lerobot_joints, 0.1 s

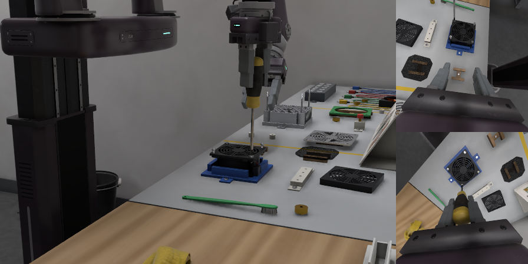R joints -15 22 33 94 0 32 44, 427 -91 1027, -1 0 -100, 48 88 -1, 30. L joints 16 33 51 88 66 45 11, 372 127 942, 1 -67 -74, -100 0 -1, 55. Torso joints 830. Base. Camera 731 -1068 1163, -39 89 -23, 92 40 0
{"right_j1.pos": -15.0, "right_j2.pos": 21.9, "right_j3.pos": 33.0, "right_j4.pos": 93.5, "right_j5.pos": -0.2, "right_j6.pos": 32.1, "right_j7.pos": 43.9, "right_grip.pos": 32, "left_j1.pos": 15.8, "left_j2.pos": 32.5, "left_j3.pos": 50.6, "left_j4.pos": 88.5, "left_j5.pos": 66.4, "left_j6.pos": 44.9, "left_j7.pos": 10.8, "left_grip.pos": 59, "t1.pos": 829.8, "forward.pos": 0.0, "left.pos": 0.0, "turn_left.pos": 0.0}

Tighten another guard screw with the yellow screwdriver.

{"right_j1.pos": -14.8, "right_j2.pos": 22.1, "right_j3.pos": 33.1, "right_j4.pos": 93.5, "right_j5.pos": 0.3, "right_j6.pos": 31.7, "right_j7.pos": 70.9, "right_grip.pos": 0, "left_j1.pos": 15.8, "left_j2.pos": 32.5, "left_j3.pos": 50.5, "left_j4.pos": 88.5, "left_j5.pos": 66.4, "left_j6.pos": 44.9, "left_j7.pos": 10.9, "left_grip.pos": 59, "t1.pos": 829.5, "forward.pos": 0.0, "left.pos": 0.0, "turn_left.pos": 0.0}
